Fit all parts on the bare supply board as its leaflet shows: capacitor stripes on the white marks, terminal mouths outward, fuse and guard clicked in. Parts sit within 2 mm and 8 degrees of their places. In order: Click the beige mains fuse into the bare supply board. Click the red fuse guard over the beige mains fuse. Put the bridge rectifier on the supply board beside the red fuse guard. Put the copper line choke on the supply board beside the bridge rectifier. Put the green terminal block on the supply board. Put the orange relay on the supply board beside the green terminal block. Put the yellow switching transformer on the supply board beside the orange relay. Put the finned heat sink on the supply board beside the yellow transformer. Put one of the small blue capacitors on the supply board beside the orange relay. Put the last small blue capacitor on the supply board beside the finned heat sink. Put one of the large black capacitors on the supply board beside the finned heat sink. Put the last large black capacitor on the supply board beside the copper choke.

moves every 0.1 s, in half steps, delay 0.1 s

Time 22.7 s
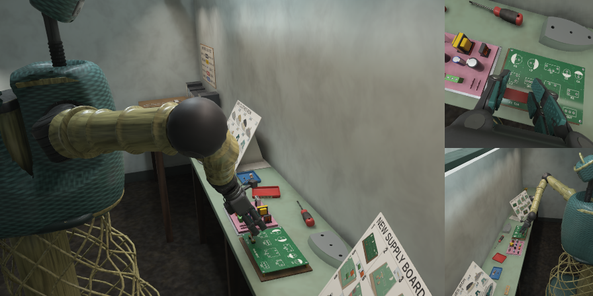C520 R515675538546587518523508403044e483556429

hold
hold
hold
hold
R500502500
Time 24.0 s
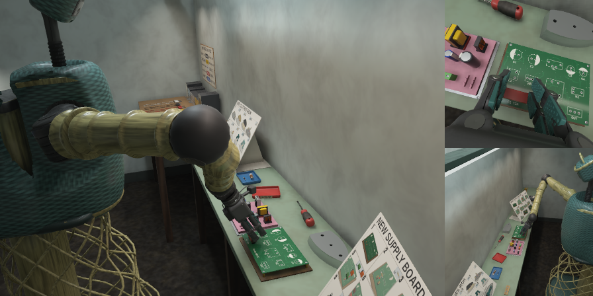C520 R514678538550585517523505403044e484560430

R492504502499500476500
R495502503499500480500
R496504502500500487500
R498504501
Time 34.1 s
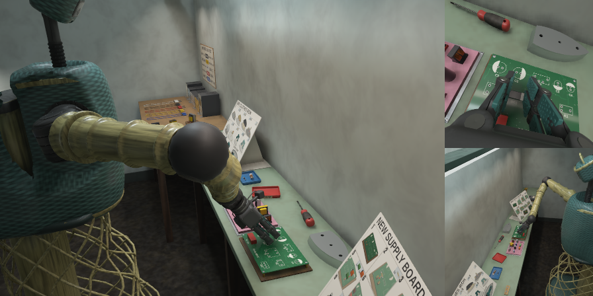C520 R526681534559579515524500403026e483566427

hold
R500502500
R500504500
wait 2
R500502500
R501500502500500500510
R501500502500500500508
hold
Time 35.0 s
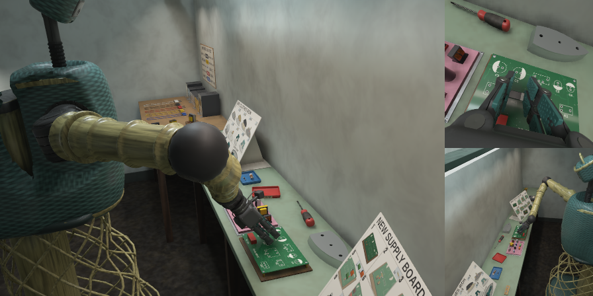C520 R526681534560579515524500403033e483566427

R498498501
hold
hold
hold
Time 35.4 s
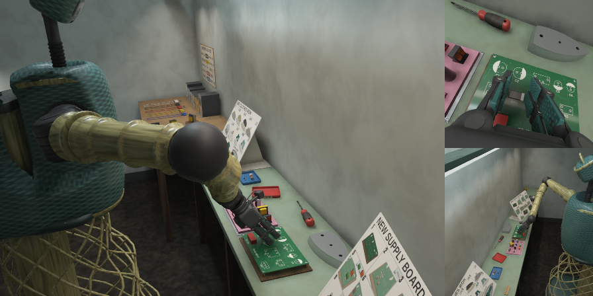C520 R526681534559579515524500403035e483566427

R500486500
R501470502
R500458504500496500500
R499456512500490500500
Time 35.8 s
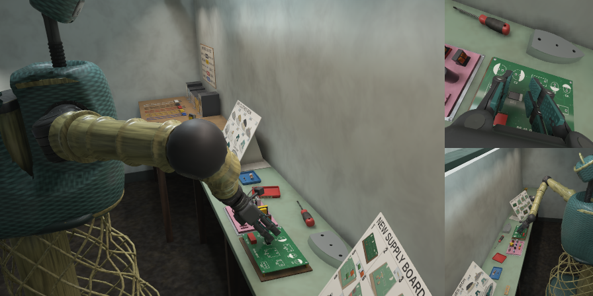C520 R526675534559579516526500403035e481563426

R501468520500478500500
R502484530500468500500
R503494541500454500500
R503500550500444500500e509462518
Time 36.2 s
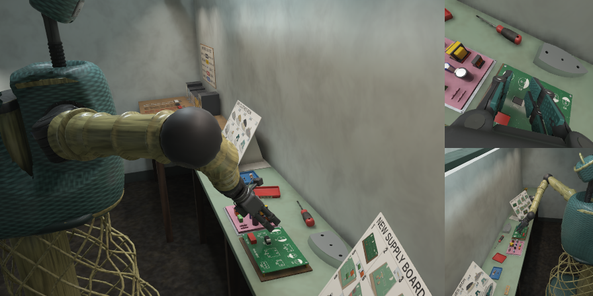C520 R526671541554579530548500412035e480557426

R501500555502438499500e516450532
R502498557502436499500e524442551
R501498555500436500500
R501498555500436500500
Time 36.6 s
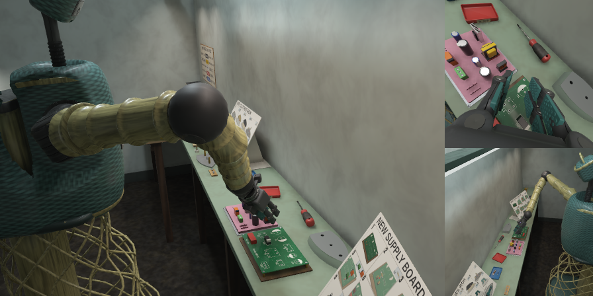C520 R527671551538578549579500439035e484548433

R502500557503434501500
R501500555501434502500
R501500554500436500500
R502498553500440500500
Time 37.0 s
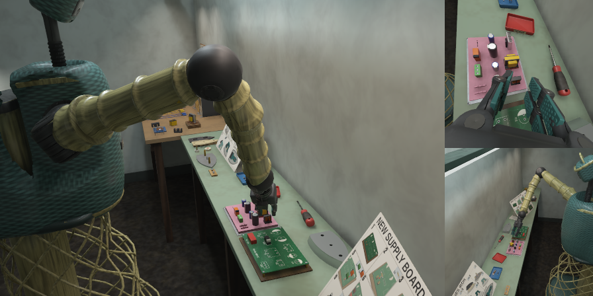C520 R527671565507578563599499489035e494531461

R500502545501448502500
R502504535501460502500
R500508522500472500500
R500508513500484500500
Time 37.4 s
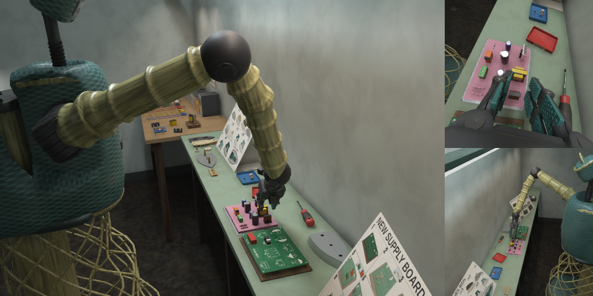C520 R527672572487577562598500521035e499528478

R499504507500492500500
hold
hold
R500510500
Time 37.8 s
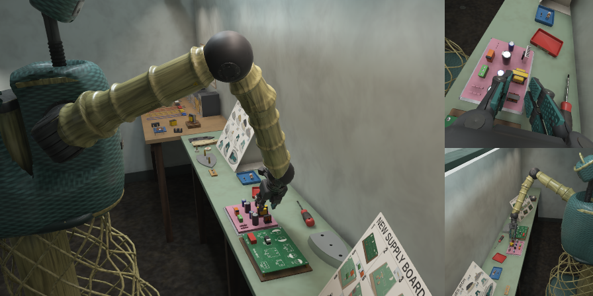C520 R527672573485577562597500524035e500529480

R498520501
R498526501
R500528500
R500530500
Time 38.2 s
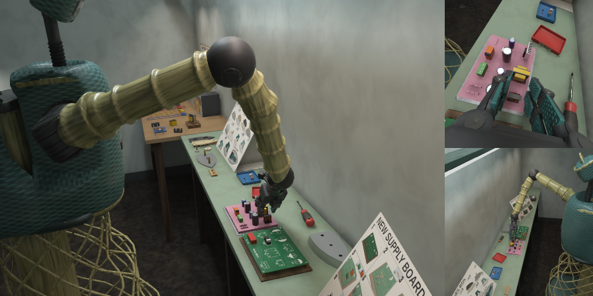C520 R527678573485577561597500524035e502533481

R498532501
R499524503
R500514500e503518489
R500506500e502512490
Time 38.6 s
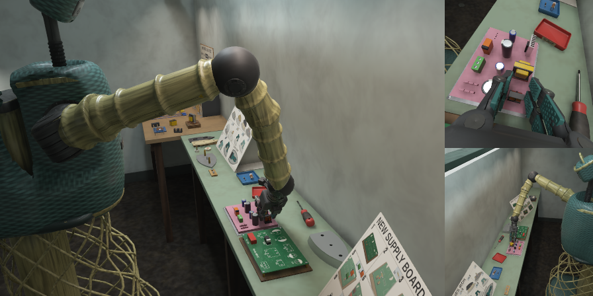C520 R527683573485577562597500524035e503539480

R500502500e501504497
Re500500500
hold
R498500501
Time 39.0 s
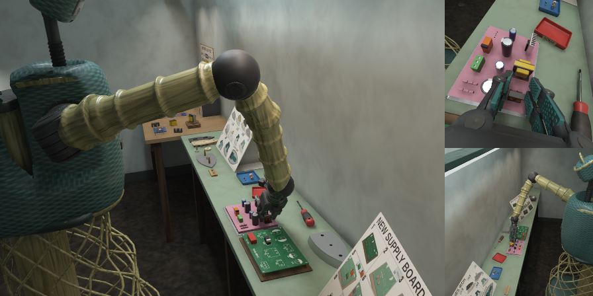C520 R527683573485577562597500524035e503539479

R500500500500500500481
R500500500
hold
hold
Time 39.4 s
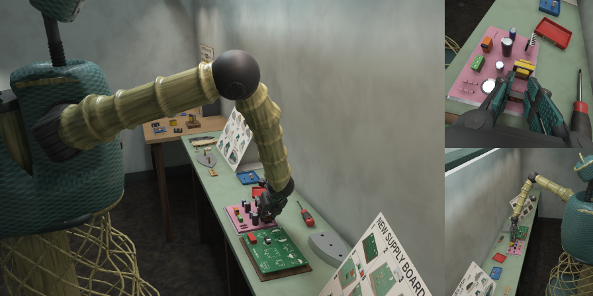C520 R527683573485577562597500524027e503539479

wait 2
R498484501
R500466500
R499450498500504500500
R498446496500508500500
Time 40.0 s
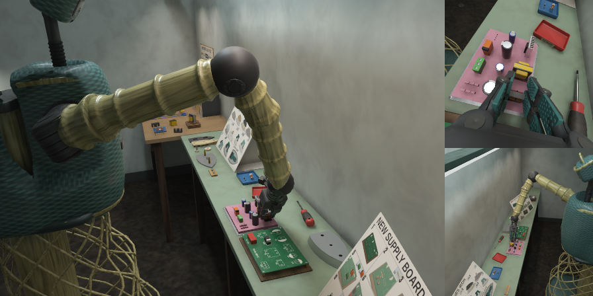C520 R527679573485577562597500524027e501534478

R499458489500518500500
R497476481500532500500
R495490473500546500500
R494496467500556500500
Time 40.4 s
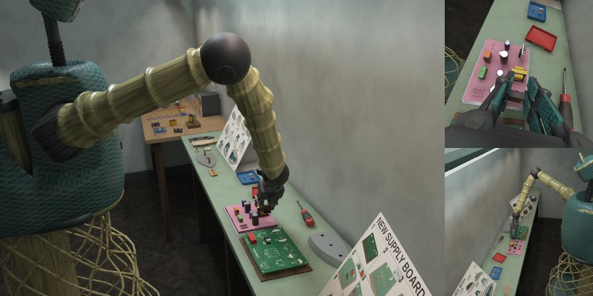C520 R527671570497577563600500505027e496529468

R492500463500564500500
R492500462500566500500
R492500459500566500500
R494500458500568500500
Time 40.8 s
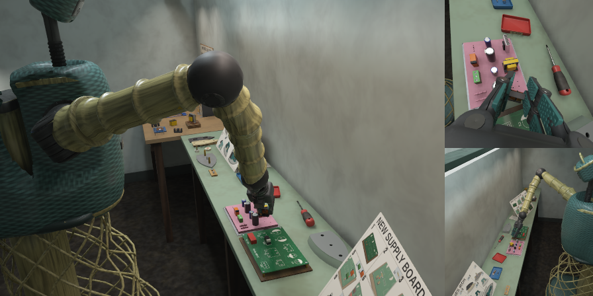C520 R526671563522578559593500464027e492539450

R494500458501568497500e472596422
R492498459501568497500e482580451
R492498463502566499500
R493502465500562500500
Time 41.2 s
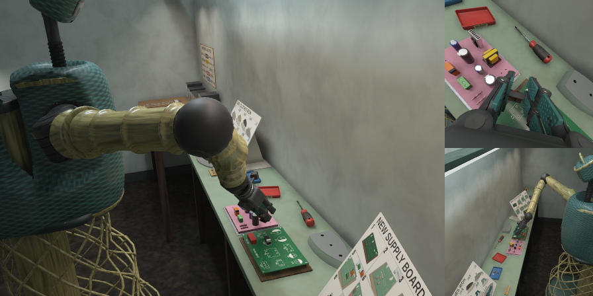C520 R524671552551578537559501419027e485560431

R496514471499550498500
R496524479499538498500
R496530488499526498500
R497530495500514500500
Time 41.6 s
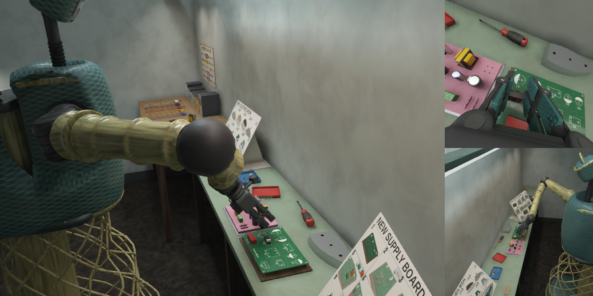C520 R523674546560578518528501404027e488568433

R499518498
hold
hold
hold
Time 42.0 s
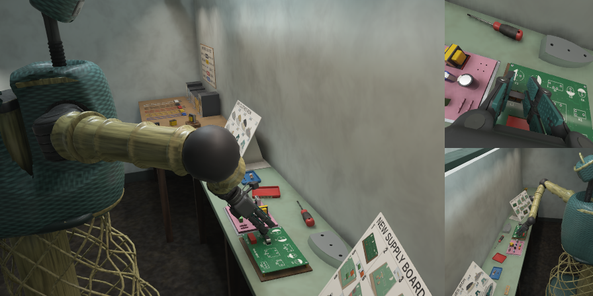C520 R523677545561578516524501403027e488570434

hold
R501502502
R499502503
R499502503499500498500
R498504501
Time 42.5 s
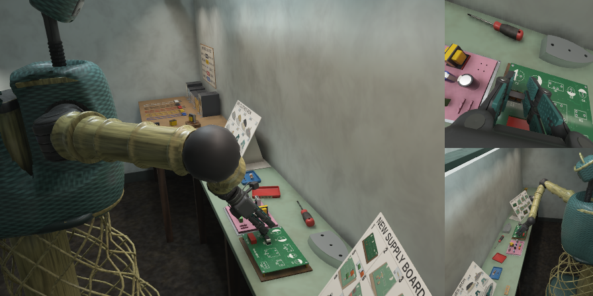C520 R523678546561578516524501403027e489570434

R498506501
R500506500
R500506500
R498506501
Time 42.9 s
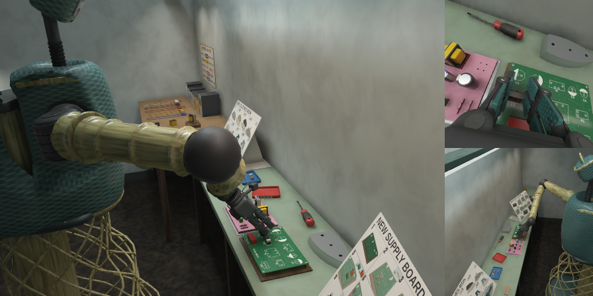C520 R523679546562577515524500403027e489571435

R499506503
R498506501
R498504501
R500502500
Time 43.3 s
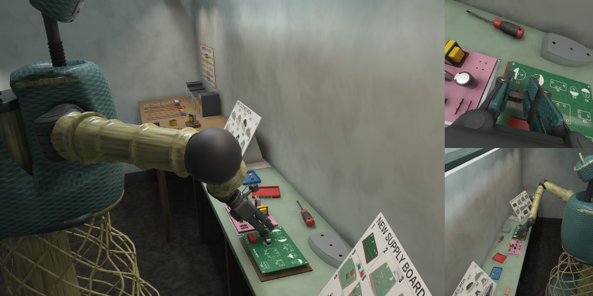C520 R523680546562577515524500403027e489572435

hold
hold
R501502502500500500510
R501502502500500500508
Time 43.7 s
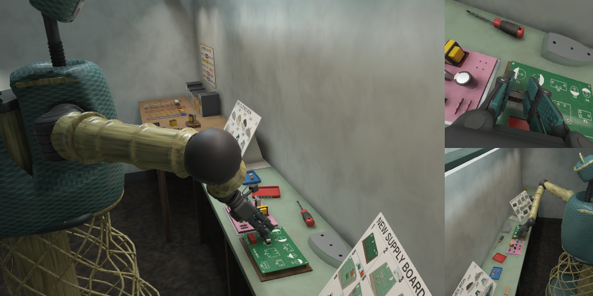C520 R523680546561577516524501403029e489572435

hold
hold
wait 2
R500482500
R498464501
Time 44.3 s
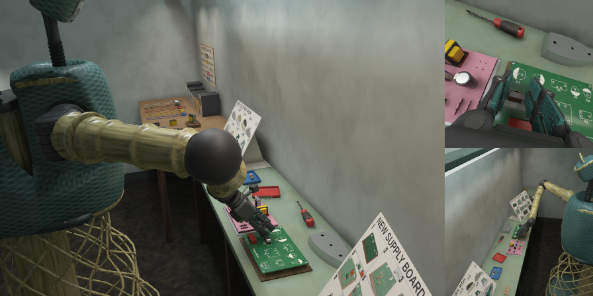C520 R523680546561577516524500403035e489571435

R495452507
R489450519498500501504
R470464551
R450484586499502503500
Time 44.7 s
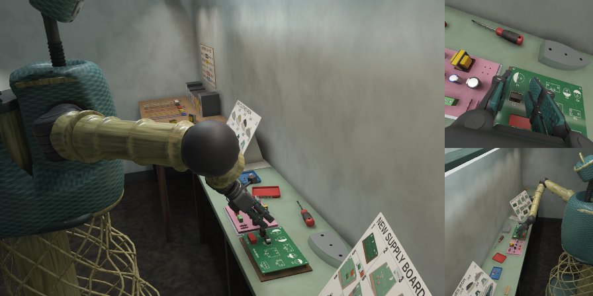C520 R521670549561578515524500403039e491566438

R438510608
R436526612499500503500
R445534591
R460532563499500503500
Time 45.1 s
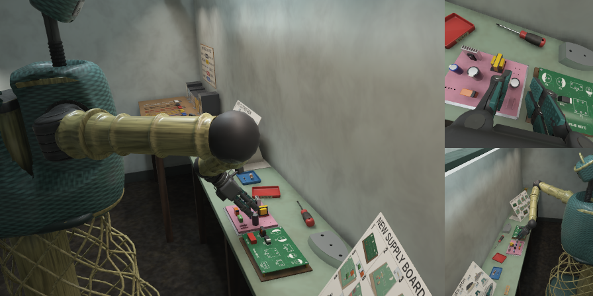C520 R508673571560579515523500403039e504572463

R478520532
hold
hold
hold
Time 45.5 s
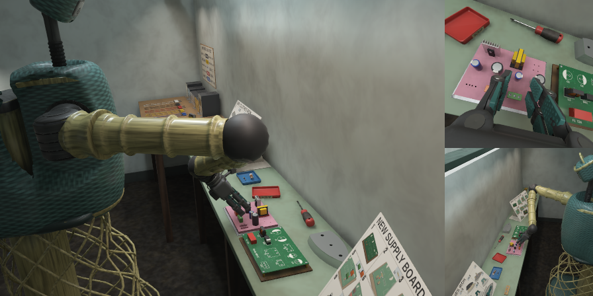C520 R504677577559580514523500403039e506575469

hold
hold
R500500500
hold
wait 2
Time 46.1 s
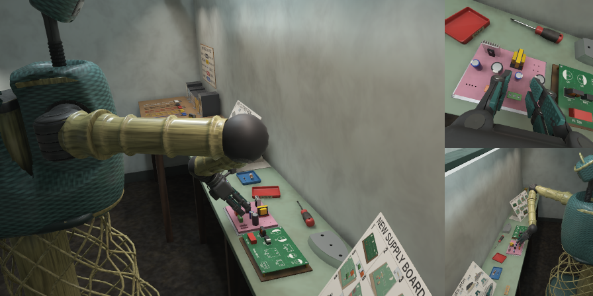C520 R504677577559580514523500403039e506575469

R500510500
R500520500
R500526500
R501526502
